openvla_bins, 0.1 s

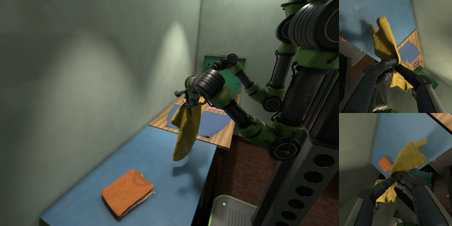R 195 -146 925, -49 87 8, 81 42 42, 0, tips 0 -8 146, 12 1 146, -12 4 148. L 90 -49 730, -6 46 89, -35 -84 41, 0, tips 0 5 146, 12 -4 147, -12 -4 147. Base. Camera 742, 2 -89 -46

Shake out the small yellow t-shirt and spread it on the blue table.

128 128 128 128 128 128 0 128 128 128 128 128 128 128 128 128 128 128 128 128 128 128 0 128 128 128 128 128 128 128 128 128 128 128 128
